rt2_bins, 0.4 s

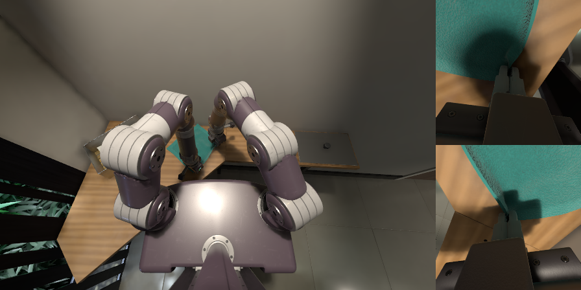R 432 7 839, 0 0 -100, 77 63 0, 4. L 285 124 816, 1 0 -100, -63 -78 -1, 5. Base. Head 0 63. Camera 6 1 1658, 45 0 -89, 0 -100 0

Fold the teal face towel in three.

0 128 128 128 128 128 128 250 127 127 135 128 128 128 255 128 128 128 128 128
